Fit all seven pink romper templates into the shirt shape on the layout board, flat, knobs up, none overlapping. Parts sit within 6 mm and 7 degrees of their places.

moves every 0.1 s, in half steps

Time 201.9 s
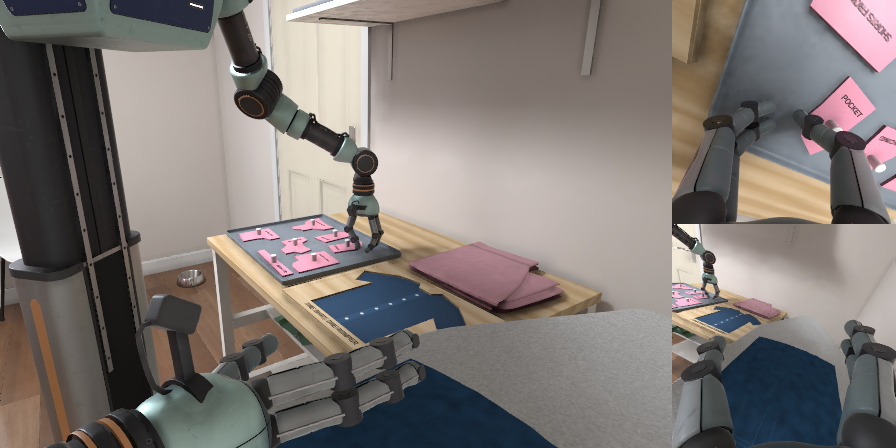C517 R497547325564507577575471440126t500425646i512574647m488574647e402504318 L518603541500600500415500553015t500517646i512484647m488484647e453500531

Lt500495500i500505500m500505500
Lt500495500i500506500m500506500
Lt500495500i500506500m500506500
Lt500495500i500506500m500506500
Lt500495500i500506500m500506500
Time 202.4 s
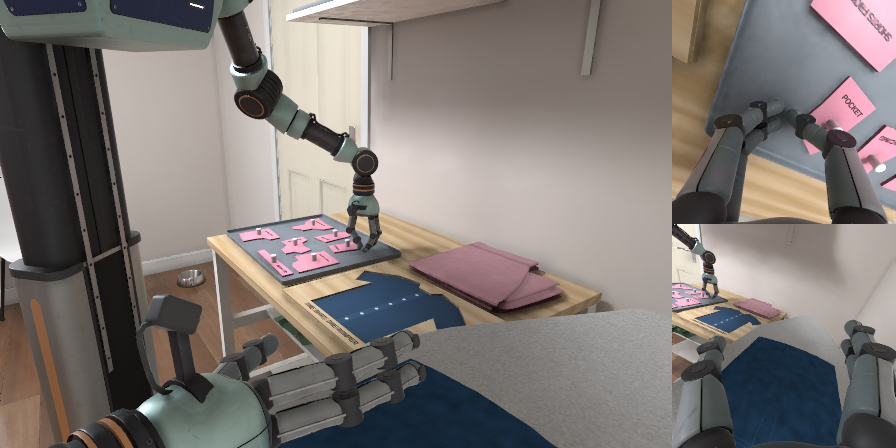C517 R497547325564507577575471440126t500425646i512574647m488574647e402504318 L518603541500600500415500553000t500509646i512492647m488492647e453500531

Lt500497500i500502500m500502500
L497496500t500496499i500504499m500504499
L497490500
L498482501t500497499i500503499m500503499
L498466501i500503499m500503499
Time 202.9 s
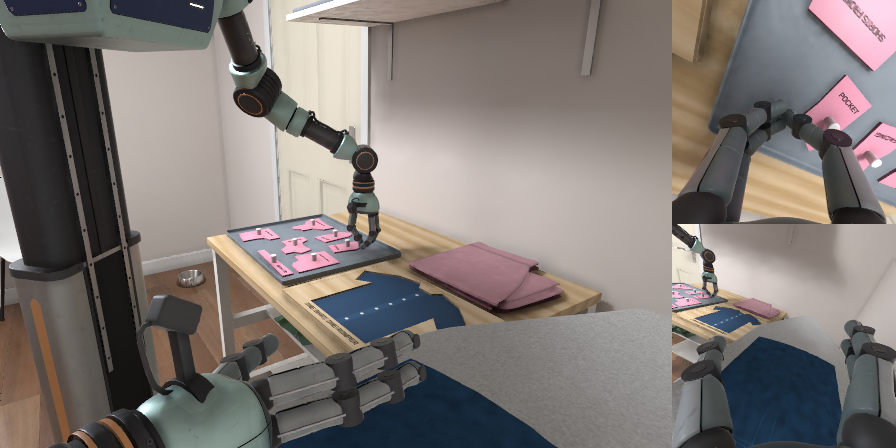C517 R497547325564507577575471440126t500425646i512574647m488574647e402504318 L519601541500600500415500553000t500506645i512496647m488496647e453499533

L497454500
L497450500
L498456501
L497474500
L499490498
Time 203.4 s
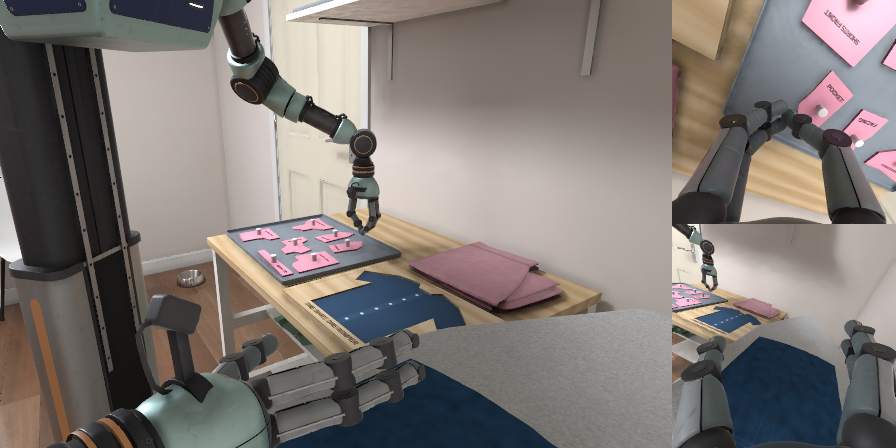C517 R497547325564507577575471440126t500425646i512574647m488574647e402504318 L518591541500600500415500553000t500506645i512496646m488496646e450492540

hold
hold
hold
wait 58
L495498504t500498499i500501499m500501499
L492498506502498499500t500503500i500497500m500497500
